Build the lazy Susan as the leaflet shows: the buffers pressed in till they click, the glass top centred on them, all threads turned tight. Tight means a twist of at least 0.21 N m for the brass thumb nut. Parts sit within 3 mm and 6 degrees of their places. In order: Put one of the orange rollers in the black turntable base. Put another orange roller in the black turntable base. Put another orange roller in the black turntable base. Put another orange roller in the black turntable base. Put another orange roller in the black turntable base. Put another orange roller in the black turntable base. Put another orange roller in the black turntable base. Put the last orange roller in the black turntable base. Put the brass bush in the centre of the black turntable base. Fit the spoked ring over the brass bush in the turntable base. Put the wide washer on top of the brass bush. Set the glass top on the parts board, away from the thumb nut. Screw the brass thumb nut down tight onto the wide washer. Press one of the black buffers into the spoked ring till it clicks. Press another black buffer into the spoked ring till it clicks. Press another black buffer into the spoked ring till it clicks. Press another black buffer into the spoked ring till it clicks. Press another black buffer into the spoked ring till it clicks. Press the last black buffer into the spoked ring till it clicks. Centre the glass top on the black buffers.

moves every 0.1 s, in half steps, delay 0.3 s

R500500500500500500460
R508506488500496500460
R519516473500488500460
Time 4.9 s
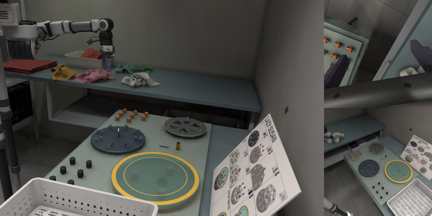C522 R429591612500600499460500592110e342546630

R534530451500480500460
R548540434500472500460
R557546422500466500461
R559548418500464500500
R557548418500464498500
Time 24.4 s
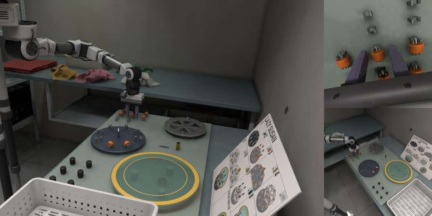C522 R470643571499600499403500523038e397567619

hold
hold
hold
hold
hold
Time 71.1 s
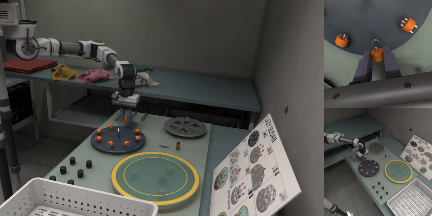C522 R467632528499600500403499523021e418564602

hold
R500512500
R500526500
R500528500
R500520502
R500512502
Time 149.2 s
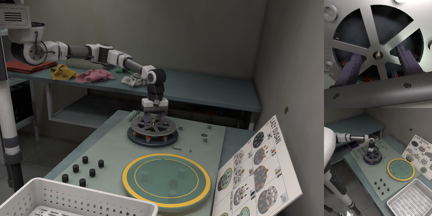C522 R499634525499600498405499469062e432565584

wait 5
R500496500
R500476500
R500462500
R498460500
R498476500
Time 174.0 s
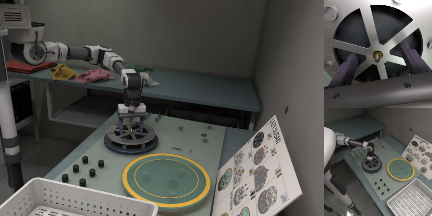C522 R476634507500600499405499468076e431567585

R578488545500516500500
R586504549500518500500
R588510551502520500500
R590510551502520500460e521508479
R590510553500518498460
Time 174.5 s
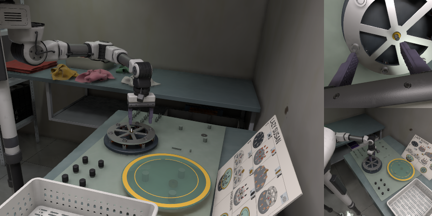C522 R490625515499600499402499478076e433561584

R590510553500518498460
R590510553502518498500
R590510551502518498460
R590510551502520498460
R588512549502520498471
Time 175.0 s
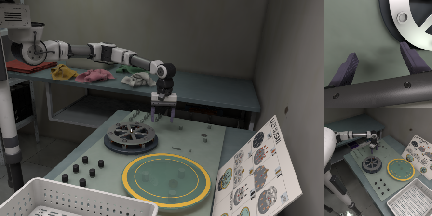C522 R514627529499600499400499496065e439562576

R584520547500518498500
R571532539500516498500
R547546526
R524552513502504500500
R510550506
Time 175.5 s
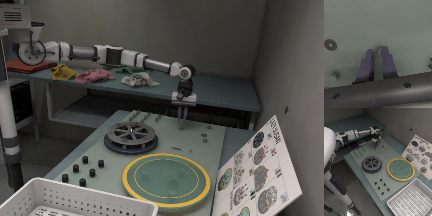C522 R537632542499600499401499513014e450564560

R504538502
R502522500
R500510500
hold
hold
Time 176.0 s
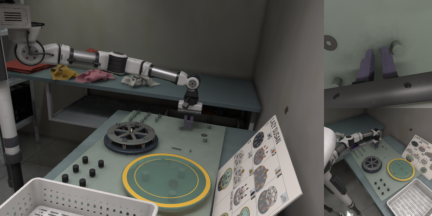C522 R541643545499600499401499516014e453569552

hold
R498502500500500500486
R494504500
R490502502
R490500502
R490500502
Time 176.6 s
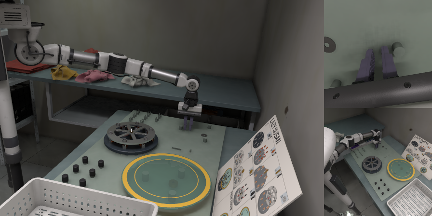C522 R541644545499600500401499516014e453569552

R488500502
R488500502
R488500504
R490500502
R490500502
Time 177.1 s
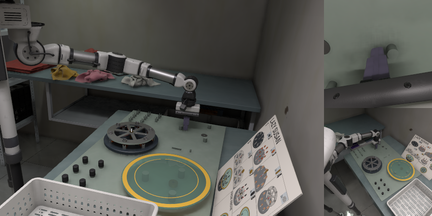C522 R538644545499600500401499516000e450569558

R486500501
R482500503
hold
hold
R480500501
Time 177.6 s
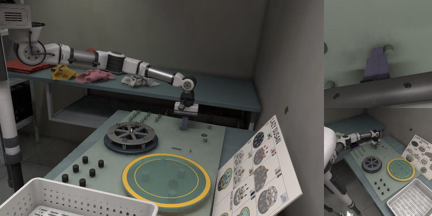C522 R537644545501600500401501516000e449569561

R478500503
R474500503
hold
R474500503
hold
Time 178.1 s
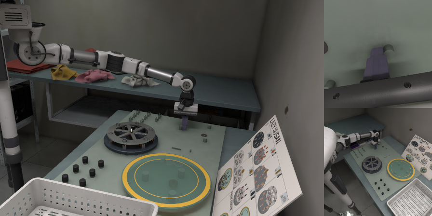C522 R537644545502600500401502516000e449569562

hold
R484500503
R482500505
R478500505
R474500505
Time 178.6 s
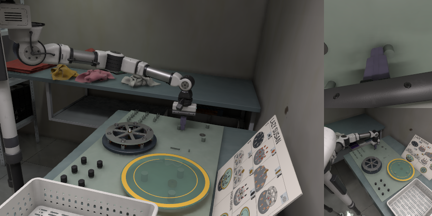C522 R535644545501600500401501516000e447569564

R470502507
R466502507
R474502509
R476502511
R472502511
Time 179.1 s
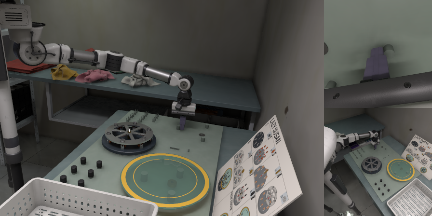C522 R534644545501600499401501516000e446569566

R466502513
R460502513
R462502511
R466502505
R466502501500500504500
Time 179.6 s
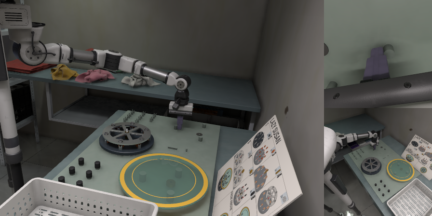C522 R531644546502600499401502516000e444569570

R466502497
R468502493
R468502493
R468502495
R470502495
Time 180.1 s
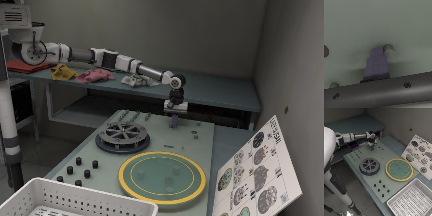C522 R525644550502600500401502515000e439569576

R472502495
hold
R484502495
hold
hold
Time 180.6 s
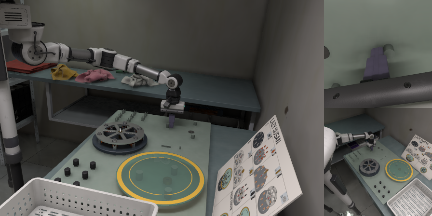C522 R521644550502600500401502515000e436569579

R498500490
R515498487500498504500
R541486479500490502500
R565474480500478502540
R575468477500472500540
R575468475500470500540
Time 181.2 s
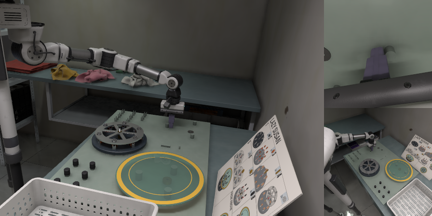C522 R522644548500600500401500515000e438569577

R565474478500470500537
R551484484500472500500
R534494489500480498500
R520498493500488498500
R510500498500492498500
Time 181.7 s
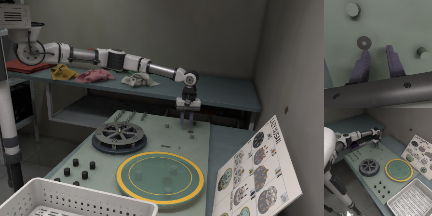C522 R541636542499600500401499488043e454565552

R506500498
hold
hold
hold
R498520502502498500500
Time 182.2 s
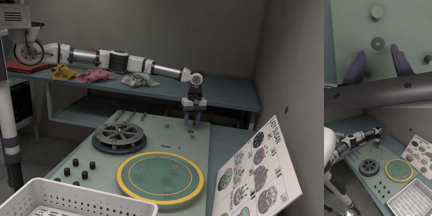C522 R545636540500600499402500479045e456565547

R498540502
R500544500500498502500
R500532500
R500518498
R500510500
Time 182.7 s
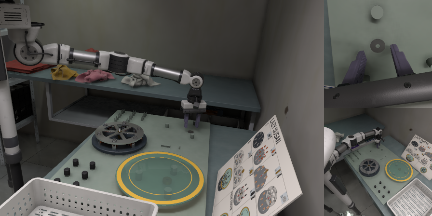C522 R545641541500600500402500478045e456569544

hold
R500502500
R500500500500500500460
R500500502500500500460
R500500500500500500460
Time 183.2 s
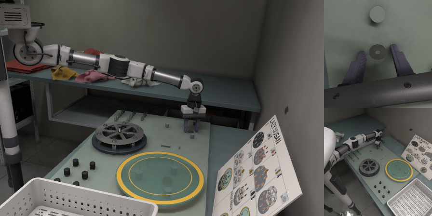C522 R545645541499600500403499478045e457570542

hold
R500500500500500500470
hold
hold
hold
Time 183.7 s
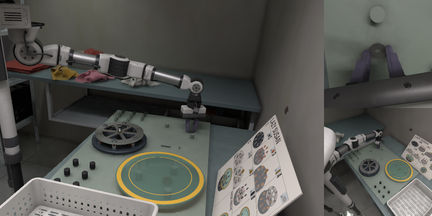C522 R545645541499600500403499478027e456570542

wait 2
R500474500500494500500
R498444500500488500500
R488416496500480500500
R474408489500472500500
R449428478500468500500
R425456467500470500500e457484590
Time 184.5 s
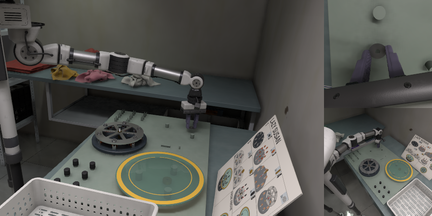C522 R544635540499600500405499470027e455565549

R407476461498472502500
R399484458498472502500
R396488456500470502500
R396490454500470502500
R398492454498472502500
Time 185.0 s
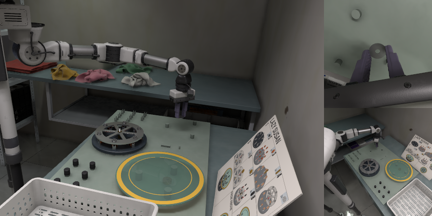C522 R524622532500600500417500445027e444559571

R398492454498472502500
R396492454498472502500
R396490454500472502500e473504525
R398490454500472502500
R398492452498472502500
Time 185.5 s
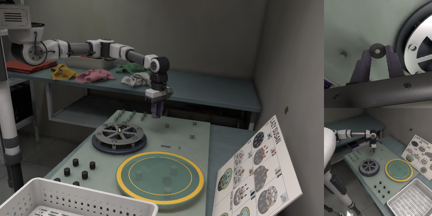C522 R497620520500600500434500425027e433558583

R400492454498472502500
R404492456500472502500
R427502465500476502500
R457514478500482502500
R480516489498490502500
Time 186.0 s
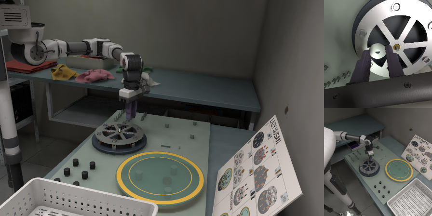C522 R472617510500600500453500412027e429558588

R492512496
hold
hold
hold
R498524502500498498500
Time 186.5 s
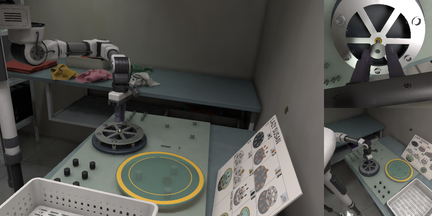C522 R464620506499600500463499407027e428559588

R496546502500496498500
R498542500
R500526500
R500518500
R500514500
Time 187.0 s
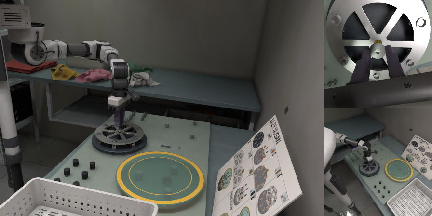C522 R463626506499600500465500406027e427562588

R500514500
R500516500e498516500
R500514500
R500510500
hold
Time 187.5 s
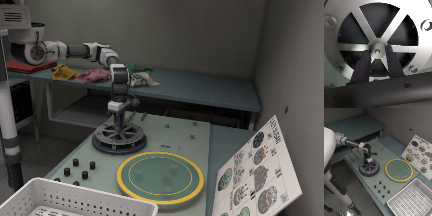C522 R463630506500600500465500406027e427564588

hold
hold
R500500500500500500513
hold
hold
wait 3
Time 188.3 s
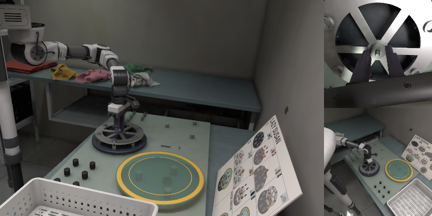C522 R463632506500600500465500406029e427566588

R500494502
R500482502
R500472498492498502536
R500468492476496503500
R504472488466496505500
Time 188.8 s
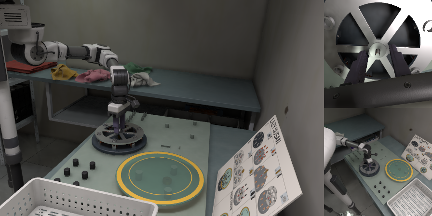C522 R463630506500600500465500406040e427565588

R513478486464496507500
R523484483462496509500
R535484479462494509500
R551484474462494509500
R567486468464494507500
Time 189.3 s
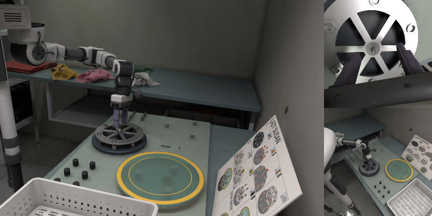C522 R466624503495596472469471409076e418572593

R579490463464496509500
R590492459464496509500
R596496457464496509500
R596502457464496509500
R592508459462496509500
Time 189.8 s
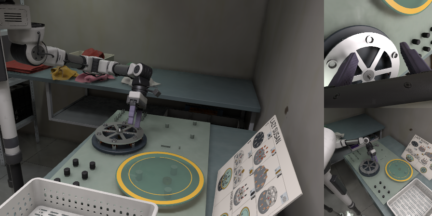C522 R482620495490582443476443422076e420582589

R585514463462496509500
R573518469464496509500
R559520472464496511500
R543522480464496511500
R529522485464496511500
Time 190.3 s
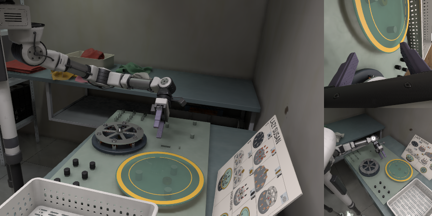C522 R507622484485553417486416448076e434594569

R518518491464496511500
R508514492464498511500
R502508496472498507500
R500504498
hold
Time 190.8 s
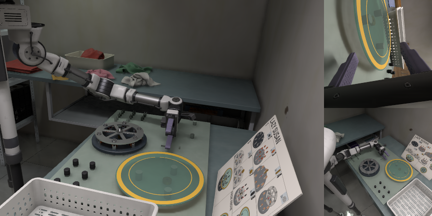C522 R515627480484521403497402480076e437604556

hold
R499504482500502500500
R495508464
R492508452
R490508450
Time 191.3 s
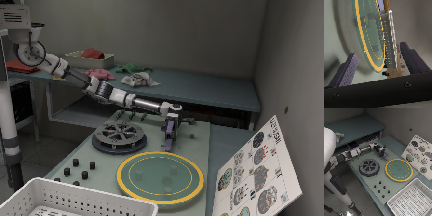C522 R515628479484515402498401485076e437605554

R490508450
R492508452
R494506458
R495506468
R497502482
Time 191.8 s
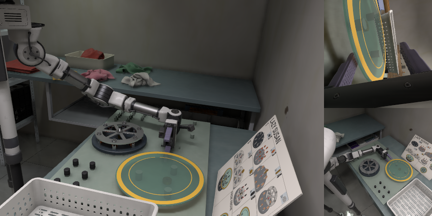C522 R512630466483515402498401485076e437608549

hold
R500500500
R500500500498500500460
R500500500498500500460
R500500500500500500460
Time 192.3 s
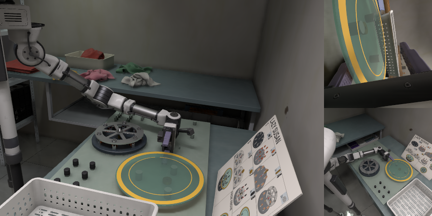C522 R512631461484515402498401485076e437609548

hold
R500498500500500500460
R500498500500500500460
R500498500500500500464
hold
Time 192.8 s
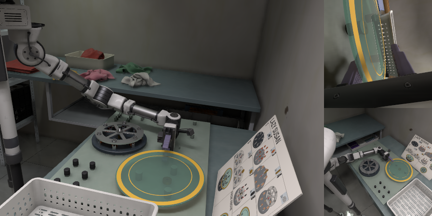C522 R512631461484514402498401486036e437609548

hold
hold
hold
hold
hold
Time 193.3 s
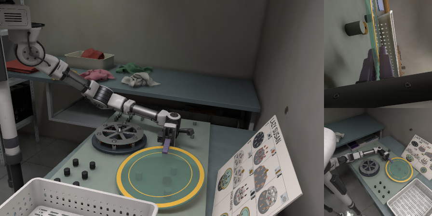C522 R512631461484514402498401487005e437609548

hold
R500478500498502502500
R498454500494502504500
R498426502484500503500
R496412506474498503500
R487416522474496503500
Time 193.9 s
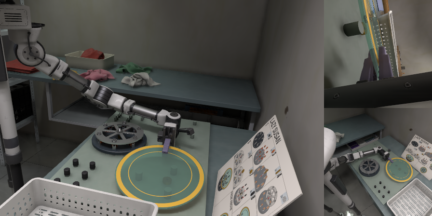C522 R512629461483515403498401485005e437609548

R477430539480492503500
R466454561486484501500
R457476576490480500500
R455490582490480500500e403554536
R453494582490482500500e403552522
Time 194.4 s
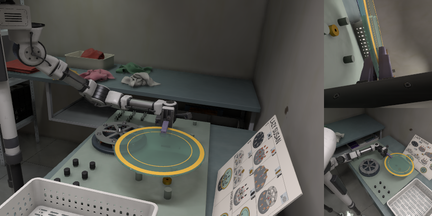C522 R507610469491502400501400498005e428612558

R451496582492482500500
R451496582492482500500
R453496582492482500500
R453496582492482500500
R453496582492480498500
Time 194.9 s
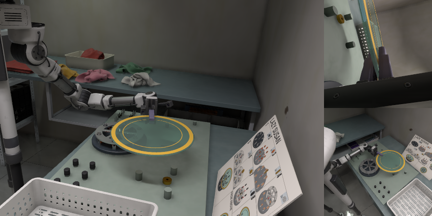C522 R495610491510502401501400498005e402623568

R451496582492480498500
R451496582492480498500
R453496582492482498500
R453498582492482498500
R453498582492480498500
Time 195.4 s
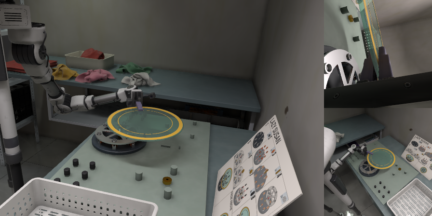C522 R483610514529502404501400498005e378630567

R453496582492480498500
R453496582492480496500e449516464
R453498584494480496500e455514464
R455498584494480496500
R455496584494480496500
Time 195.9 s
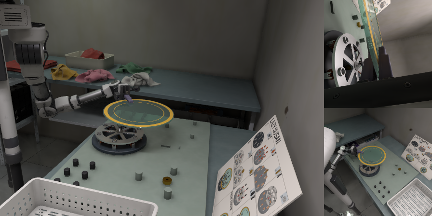C522 R470610537546501411501400499005e361634562

R453496584494480496500
R453496584494480496500
R453498586494480496500
R453498586494480496500e479502483
R453498586494480494500
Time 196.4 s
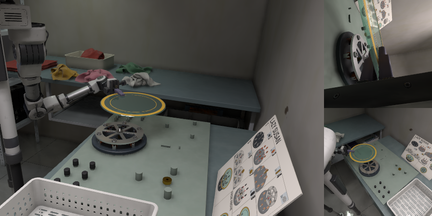C522 R459610557561502421501400499005e351634558

R455500582494480494500
R457506578494480496500
R466520563494484496500
R476534543496490494500
R489546522
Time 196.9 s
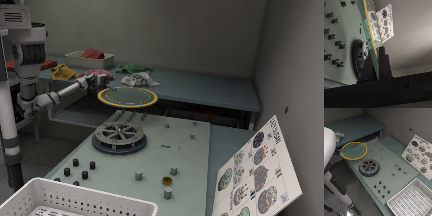C522 R446611582576502435502400499005e342632556

R496552510
R498554502
R498552500
R500544498
R502534498
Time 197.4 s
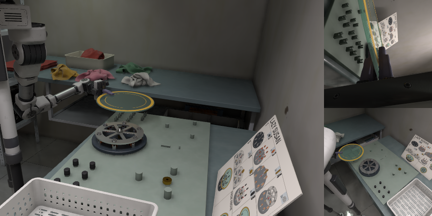C522 R442625589579502438501400499005e342633553

R500516498
hold
hold
R500494500492500492500
R500494500
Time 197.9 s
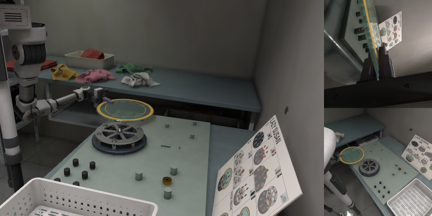C522 R442633589579502439502400499005e343634552

R500494500494500492500
R500494500494500492500
hold
hold
hold
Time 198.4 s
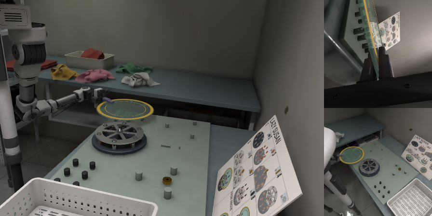C522 R442633589579500439500400500005e344635552

R498494498
R500502496
R502516494496500492500
R504520494
R502514496
R500508498
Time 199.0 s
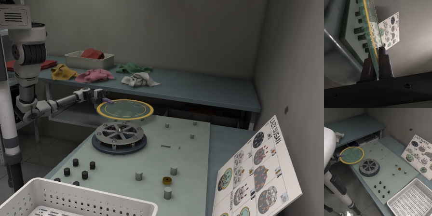C522 R442635588579499439499400501005e344635551

R498504500
R500500500496500496500
R500498500498500498500
R500498498
R500498498498500498500
